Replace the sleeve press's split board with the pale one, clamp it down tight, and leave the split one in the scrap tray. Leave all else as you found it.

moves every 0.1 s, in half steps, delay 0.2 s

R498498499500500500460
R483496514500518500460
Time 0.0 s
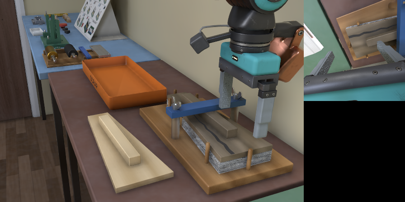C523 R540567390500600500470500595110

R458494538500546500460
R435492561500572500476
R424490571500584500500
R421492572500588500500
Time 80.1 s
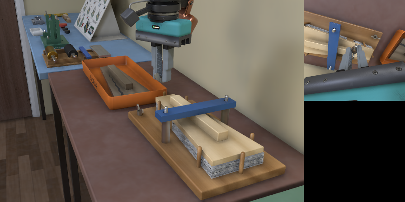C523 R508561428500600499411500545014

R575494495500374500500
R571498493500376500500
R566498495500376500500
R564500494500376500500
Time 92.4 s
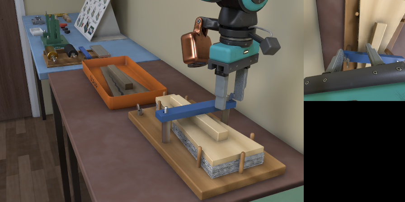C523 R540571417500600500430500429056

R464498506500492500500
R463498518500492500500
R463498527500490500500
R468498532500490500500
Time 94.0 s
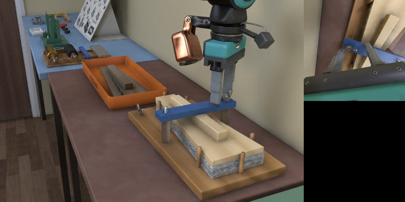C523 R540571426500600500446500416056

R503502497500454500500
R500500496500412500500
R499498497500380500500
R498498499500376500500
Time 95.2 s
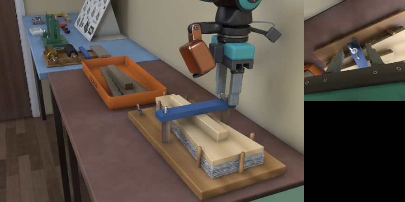C523 R541572427500600499524499403050

R499496497501502498472
hold
R499496497500500500500
R499496497500506500500
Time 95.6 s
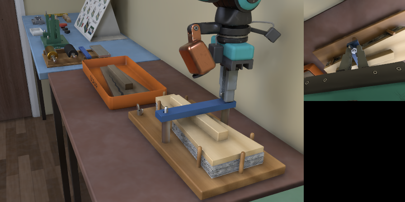C523 R541572427500600500524500403014

R499496497500536500500
R499496497500570500500
R499496497500594500500
R499496497500604500500
R499496497500606500500
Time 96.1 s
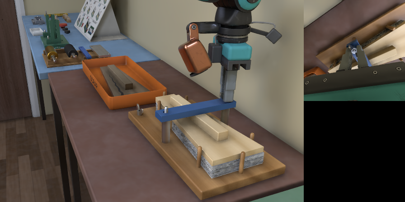C523 R541572427500600499499499400014

R499496497500602500500
R499496497500588500500
R497496497500572500500
R497496497500560500500
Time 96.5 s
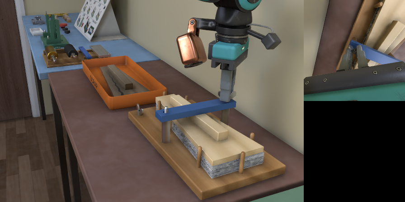C523 R542572427500600499441499420014

R497496497500552500500
R497496497500536500500
R497496497500520500500
hold
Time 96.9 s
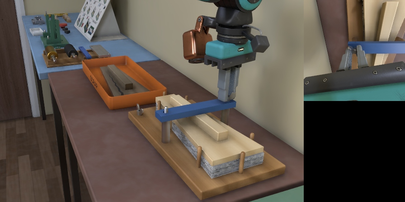C523 R542572427500600500417500445014

hold
hold
hold
R498496499500504500540
R498496499500504500540
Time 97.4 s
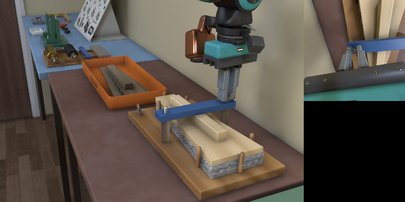C523 R541572427500600500414500448014

R498496499500502500540
hold
hold
R499498497
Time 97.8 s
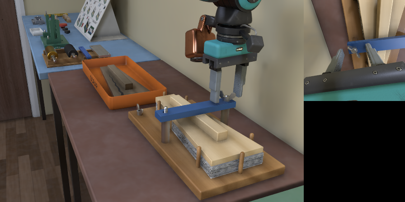C523 R541572427500600500414500449056

R499492497
R496464498500502500500
R486438502500508500500
R452442513500534500500
R417468528500562500500
R390494538500582500500
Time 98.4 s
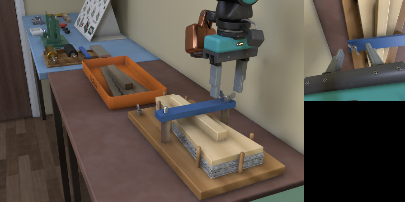C523 R540566428500600500413500452056

R380502542500588500500
R378504541500590500500
R378504541500592500500
R378506541502592501500
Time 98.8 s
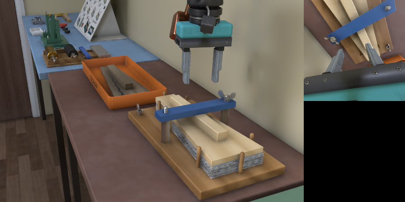C523 R522565434500600500400500497056

R383510539503590499500
R399522533503590499500
R418538526500590500500
R449562516500592500500
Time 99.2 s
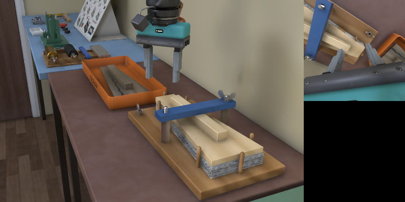C523 R501566441500600500413500550056

R473576507502586501500
R491560500502560501500
R496530498502530501500
hold
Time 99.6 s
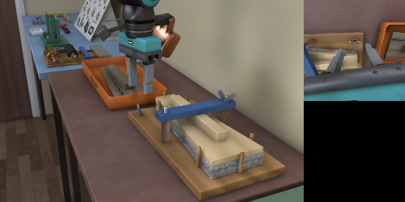C523 R492578445500600500451500587056

hold
hold
R499520497500502500500
R499540497498506499500
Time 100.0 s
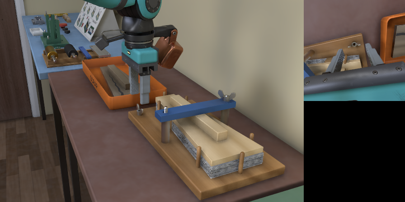C523 R492580445500600500458500591056

R499554497
R499548497
R499532497
hold
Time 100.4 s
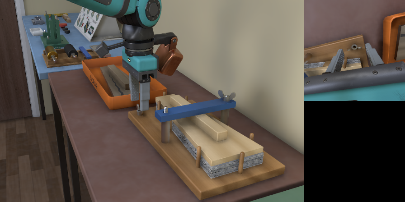C523 R492587445500600500460501592056

hold
hold
R499498497502500501460
R499498497502500501460
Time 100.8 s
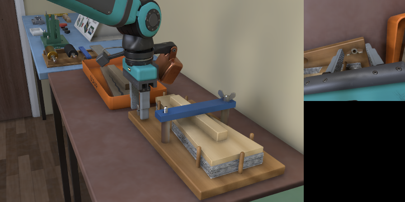C523 R492590445500600499461501592056

R499498497500500500460
R498496499500500500490
R498490499500498500490
R498454499500488500490
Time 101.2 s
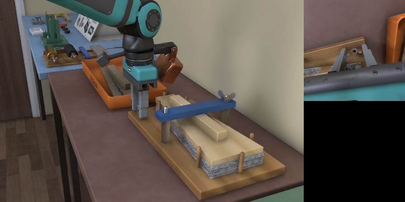C523 R492590444500600500460500592039

R499412497500476500500
R501380492500462500500
R506378483500454500500
R516400461500448500500
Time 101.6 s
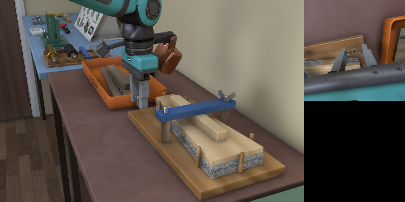C523 R492578444500600500450500586039

R525426439500446500500
R537454414500446500500
R542472398500446500500
R544488393500446500500
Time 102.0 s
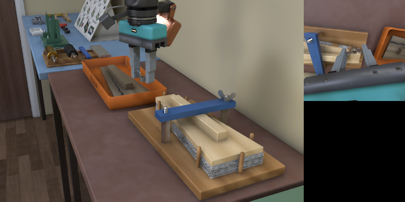C523 R496564436500600500425500566039

R544500397500446500500
R541520404498446499500
R535540417498450499500
R521534444498464499500
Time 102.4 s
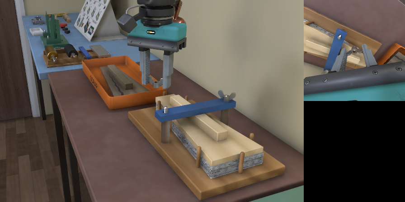C523 R504564418500600501408500538039

R509518471
hold
hold
hold
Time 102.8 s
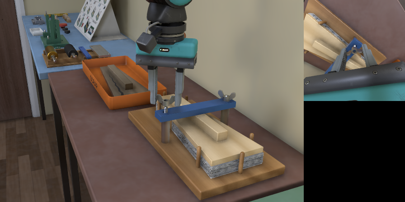C523 R507568411500600500403500523039

R500502500
R500506500
R500510500502502501500
R498510499
hold
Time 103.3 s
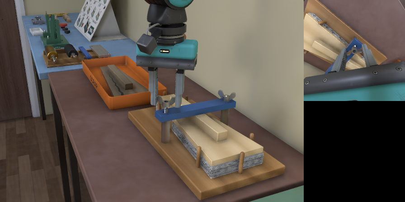C523 R508569411500600500403500523039

R499502497
hold
R499498497
hold
hold
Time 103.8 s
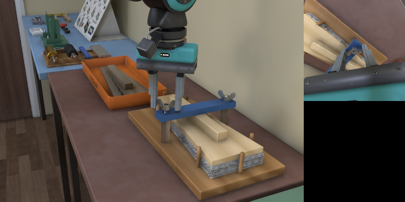C523 R507571411500600500403499524039

R498502499
R498504499500506500500
R498504499500538500500
R499502497500576500500
R499502497500604500500
